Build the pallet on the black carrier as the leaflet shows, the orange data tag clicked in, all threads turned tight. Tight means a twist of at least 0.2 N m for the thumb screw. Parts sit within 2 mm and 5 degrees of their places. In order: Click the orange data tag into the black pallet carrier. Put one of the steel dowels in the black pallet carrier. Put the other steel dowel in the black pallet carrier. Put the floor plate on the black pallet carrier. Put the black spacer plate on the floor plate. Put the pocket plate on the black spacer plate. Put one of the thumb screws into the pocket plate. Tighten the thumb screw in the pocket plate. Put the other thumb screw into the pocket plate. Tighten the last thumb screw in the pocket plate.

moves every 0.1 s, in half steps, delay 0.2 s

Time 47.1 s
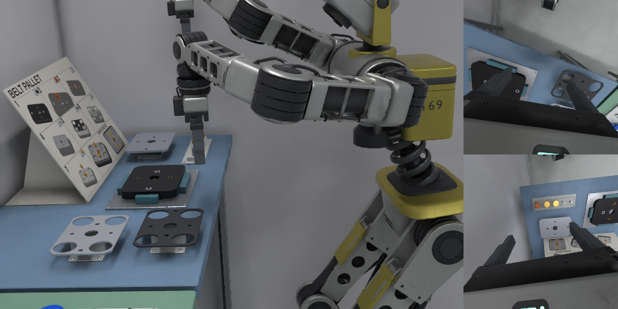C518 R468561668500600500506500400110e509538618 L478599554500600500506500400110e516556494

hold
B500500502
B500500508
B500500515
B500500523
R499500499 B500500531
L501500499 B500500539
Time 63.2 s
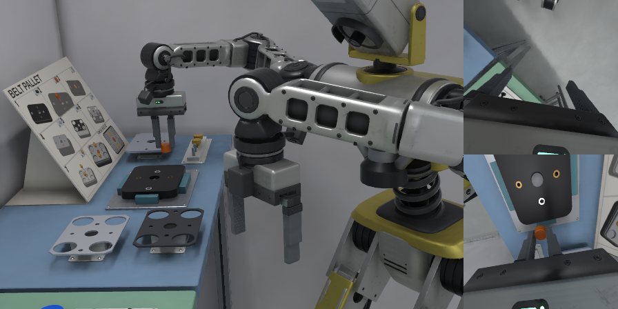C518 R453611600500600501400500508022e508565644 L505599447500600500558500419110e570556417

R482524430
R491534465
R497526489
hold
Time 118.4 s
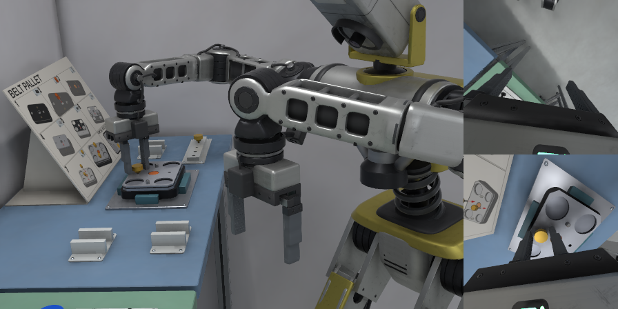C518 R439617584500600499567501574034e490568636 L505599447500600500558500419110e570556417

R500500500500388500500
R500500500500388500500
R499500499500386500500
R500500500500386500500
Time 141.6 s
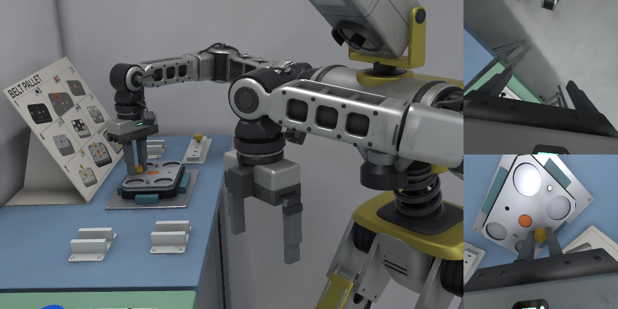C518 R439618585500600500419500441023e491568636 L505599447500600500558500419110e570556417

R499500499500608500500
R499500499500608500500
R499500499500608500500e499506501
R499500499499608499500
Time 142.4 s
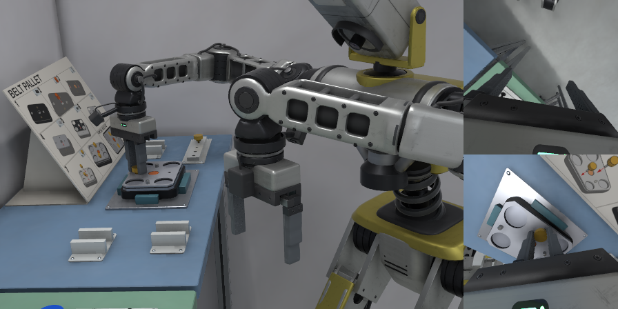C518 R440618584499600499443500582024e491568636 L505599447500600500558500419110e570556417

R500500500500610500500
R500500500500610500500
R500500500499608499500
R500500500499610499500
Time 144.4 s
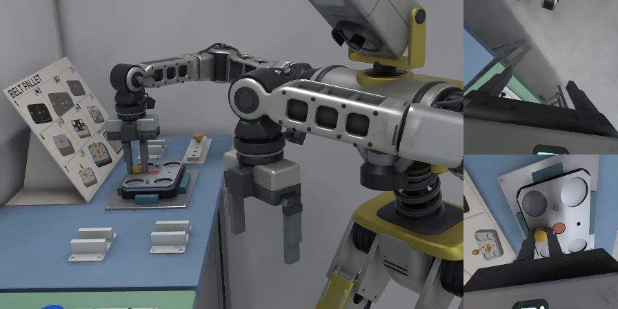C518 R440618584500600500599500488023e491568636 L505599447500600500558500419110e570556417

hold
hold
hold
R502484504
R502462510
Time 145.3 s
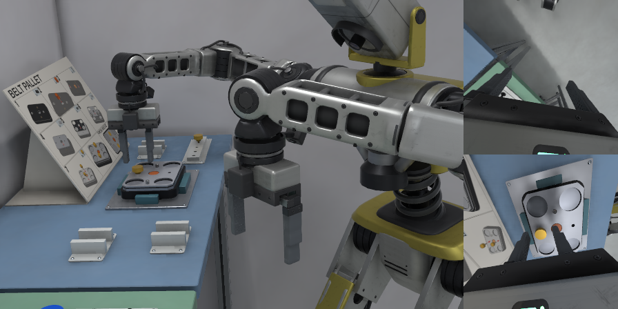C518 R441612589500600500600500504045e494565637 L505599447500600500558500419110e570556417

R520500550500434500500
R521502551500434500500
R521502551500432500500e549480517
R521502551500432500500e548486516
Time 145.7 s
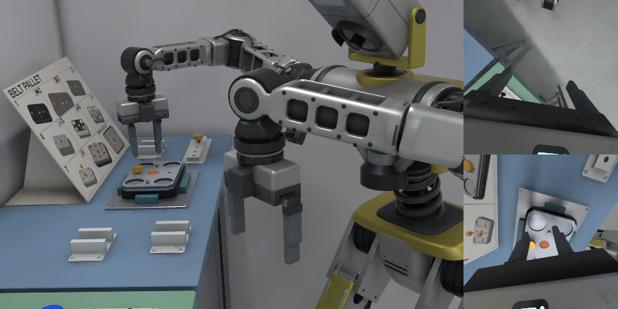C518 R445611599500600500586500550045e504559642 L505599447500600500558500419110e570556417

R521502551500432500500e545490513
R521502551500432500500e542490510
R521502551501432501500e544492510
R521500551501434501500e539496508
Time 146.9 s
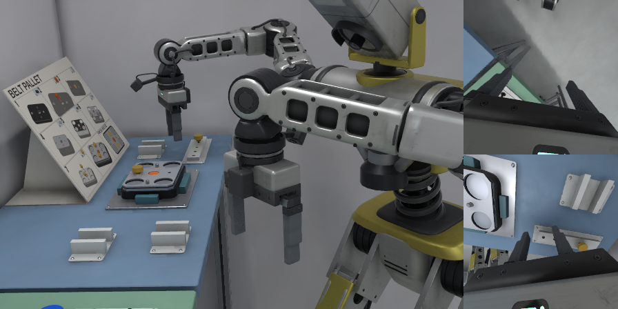C518 R459612631500600500460500592045e528556647 L505599447500600500558500419110e570556417

R521502551500432500500
R521502551501432501500
R520502550501432501500
R520502550501434499500
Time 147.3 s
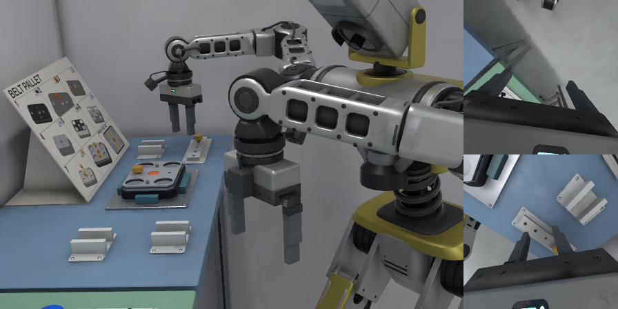C518 R463613642500600499421500562045e535558647 L505599447500600500558500419110e570556417

R521506551501438499500e517516502
R521510551500444500500
R521516548500464500500
R518518543
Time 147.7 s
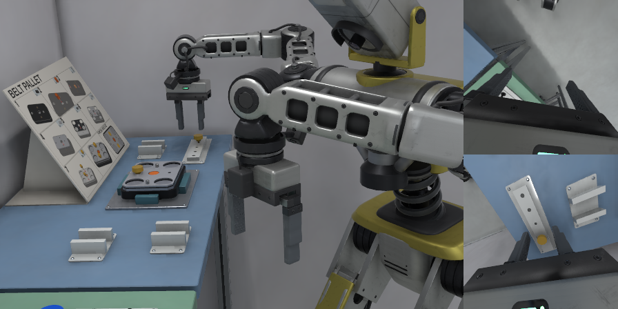C518 R468614653500600499402500519045e540560648 L505599447500600500558500419110e570556417

R510512528
hold
hold
R500500500
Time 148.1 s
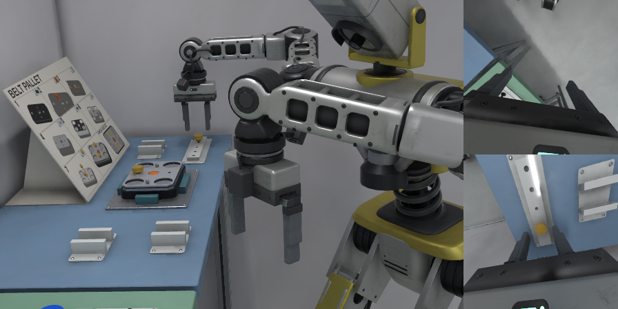C518 R471617660500600499400500508045e542561648 L505599447500600500558500419110e570556417

R500502500
R499512499
R499526499
R499532499
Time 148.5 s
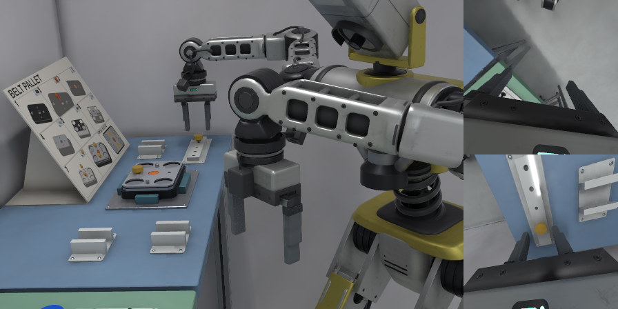C518 R471617660500600500400500508045e542562648 L505599447500600500558500419110e570556417

R499528499
R500518497
R501506499501500499460
R500500500500500500460
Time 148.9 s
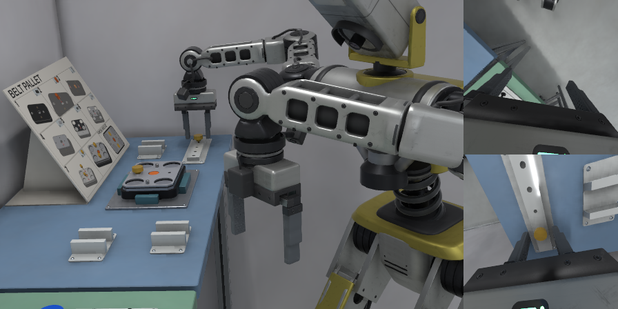C518 R471623660500600500400500508045e542563648 L505599447500600500558500419110e570556417

R500500500500500500470
R500500500
R500498500
R500482500
R499460499e504494498
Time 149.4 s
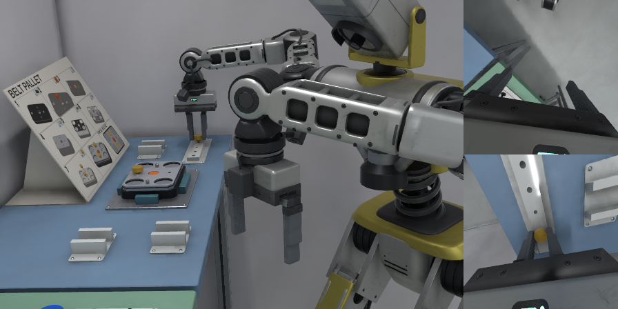C518 R471623660500600500400500508024e542563648 L505599447500600500558500419110e570556417

R496440483e503486497
R494430462500498500500e500482497
R491448438500482500500
R489478423500460500500
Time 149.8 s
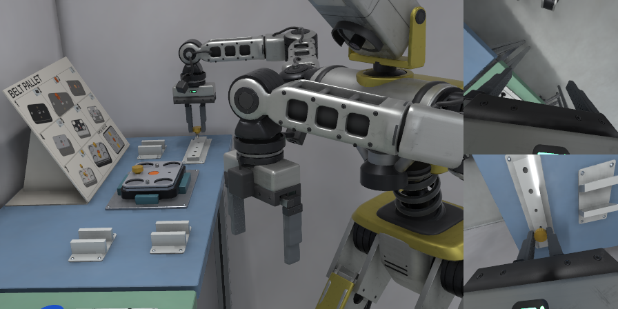C518 R470614657500600500400500508024e542560647 L505599447500600500558500419110e570556417

R487496416500444500500
R486500417500436500500
R487500419499436499500e470508503
R487500419499436499500e465514503
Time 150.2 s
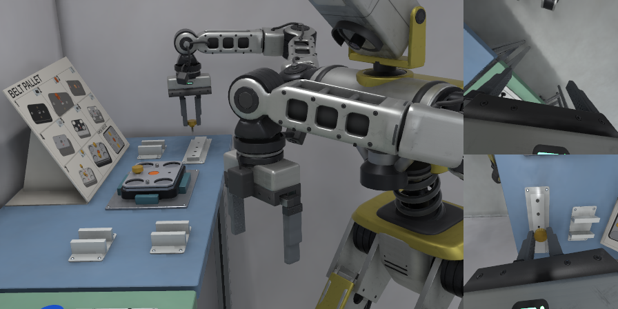C518 R468609641499600501403500477024e539559648 L505599447500600500558500419110e570556417

R486500420500434500500
R486500420500434500500
R489500420499436499500
R486500420499436499500
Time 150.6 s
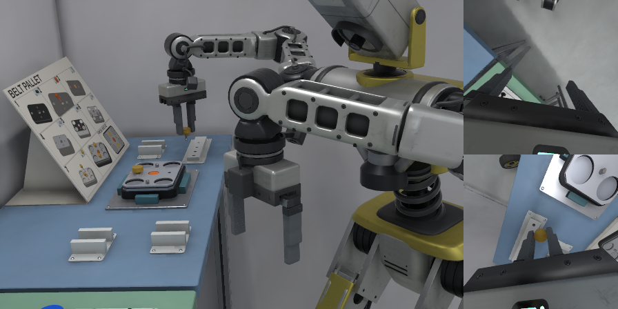C518 R465609623500600501426500433024e531561648 L505599447500600500558500419110e570556417

R486500420500436500500
R487500419500436500500e439516493
R489500420500434500500e433518488
R486500420500436500500e431514484
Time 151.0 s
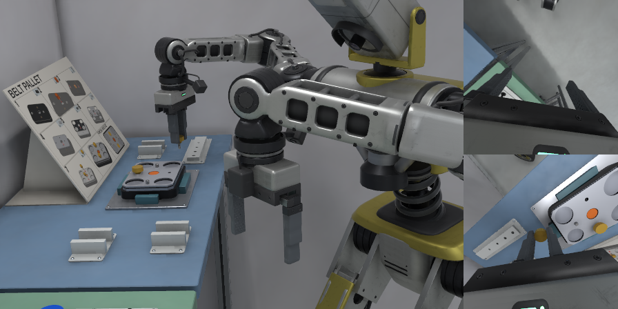C518 R462609606500600501466501406024e518563647 L505599447500600500558500419110e570556417

R486500423499438499500e429518480
R489502428499442499500
R491510447499456501500
R495520469500474500500
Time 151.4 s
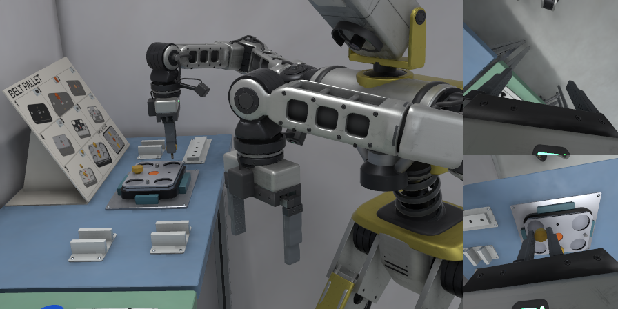C518 R459609589500600500513500401024e503567642 L505599447500600500558500419110e570556417

R496516486500490500500
R498506496
hold
hold
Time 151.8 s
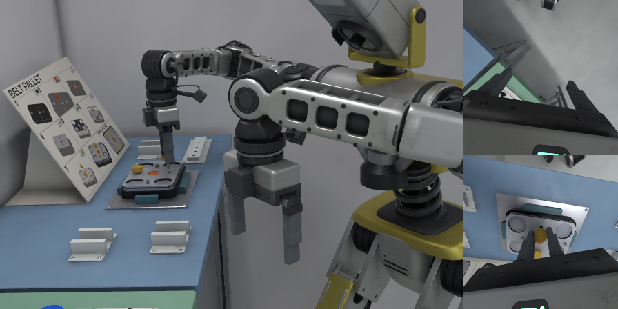C518 R458612583500600501530501404024e499568641 L505599447500600500558500419110e570556417

hold
R503504500
R503508500
R503510500497500500500
R501510501
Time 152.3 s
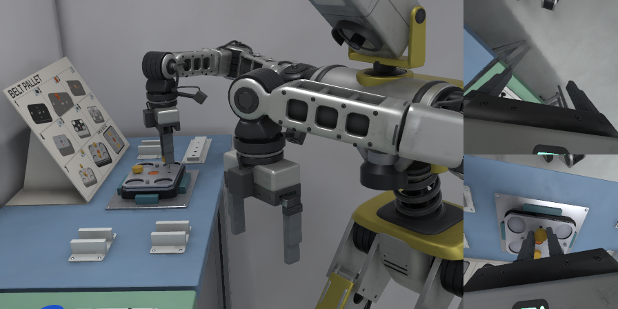C518 R458612583500600500529500404024e499568641 L505599447500600500558500419110e570556417

R501510501
R500512500
R500512500
R500510500
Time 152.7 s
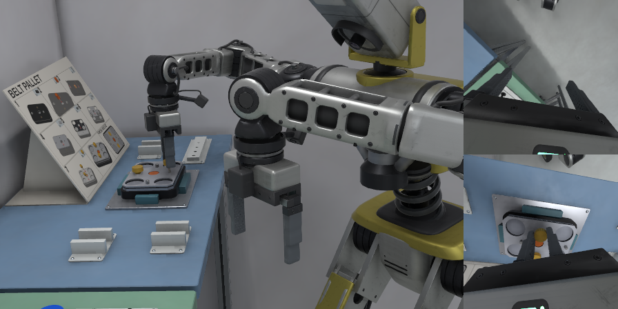C518 R458615583500600499529499404024e501567641 L505599447500600500558500419110e570556417

R500508500
R500506500
hold
hold
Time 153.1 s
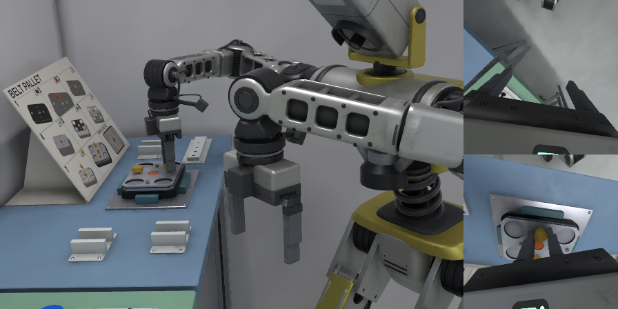C518 R458617583500600499529500404024e501567642 L505599447500600500558500419110e570556417

R500502500500546500500
R500502500500592500500
R500502500500610500500
R500502500500612500500
R500502500499614499500e500504500
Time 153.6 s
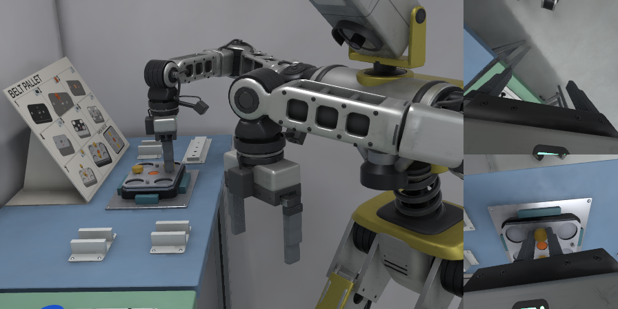C518 R458617583500600500487500401024e501566641 L505599447500600500558500419110e570556417

R500502500499614499500
R500502500500612500500
R501502501500612500500
R501502501499612499500
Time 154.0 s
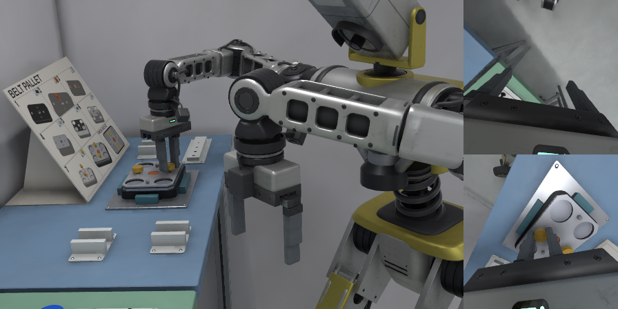C518 R458617583500600500417500444024e501566641 L505599447500600500558500419110e570556417

R501502501499614499500
R501502501499614499500e501504501
R501502501500612500500
R501502501500612500500
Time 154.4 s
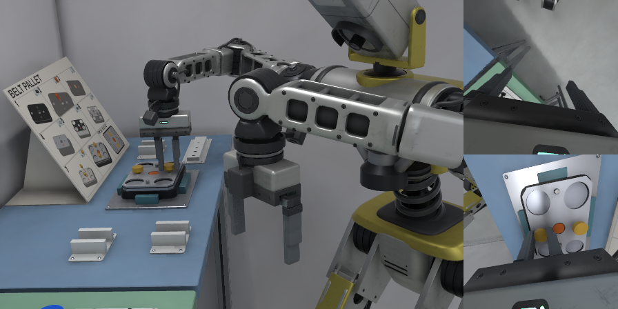C518 R458617583500600500403500524024e501566641 L505599447500600500558500419110e570556417

R501502501499612499500
R503502500499612499500
R503502500499612499500
R503502500499612499500
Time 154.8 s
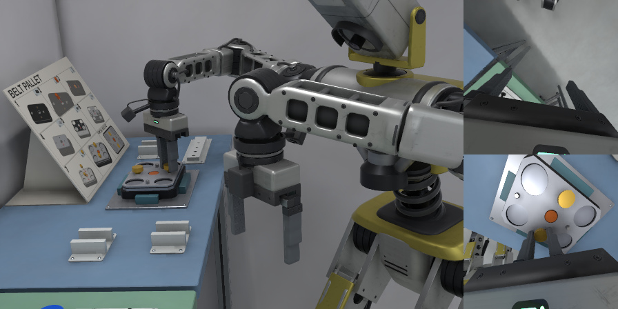C518 R458617583499600500444500583024e501566641 L505599447500600500558500419110e570556417

R503502500499612499500e500504500
R503502500499614499500
R503502500499614499500
R503502500499612499500
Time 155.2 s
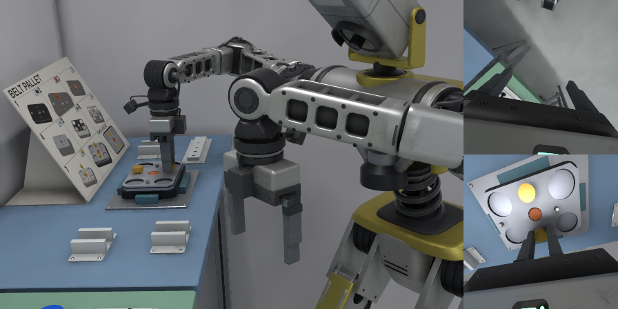C518 R458617583499600500534500594024e501566641 L505599447500600500558500419110e570557417

R503502500497612500500
R501502499497612500500
R501502499499604499500e500500500
R501502499499566499500
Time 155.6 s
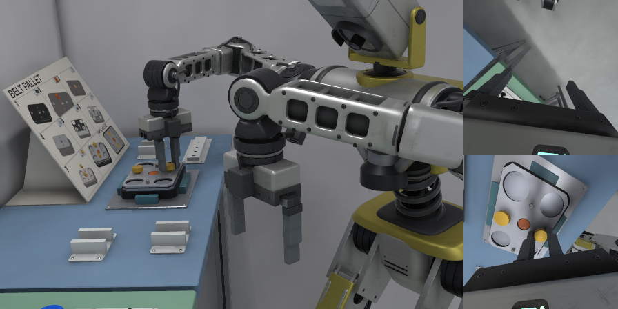C518 R458617583499600500593500538024e501564641 L505599447500600500558500419110e570556417

hold
hold
hold
R500500500500500500500
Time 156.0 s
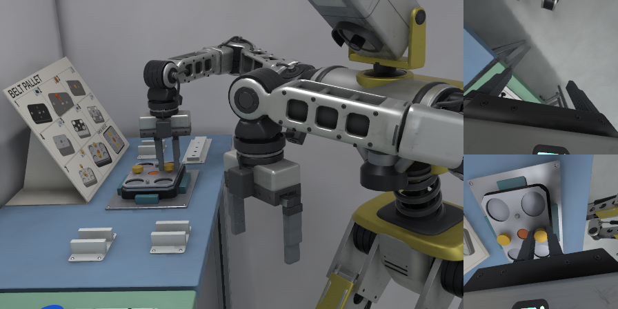C518 R458617583500600500600500499024e501565641 L505599447500600500558500419110e570557417

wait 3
R501500499500454500510
R501502499500406500500
R501502499499388499500
R500500500500388500500
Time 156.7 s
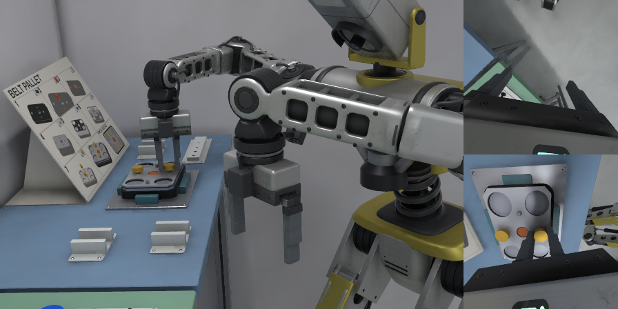C518 R458617583500600500598500521034e501565641 L505599447500600500558500419110e570557417

R500500500499388501500
R500500500500388500500e500508503
R500500500500388500500
R499500499500388500500
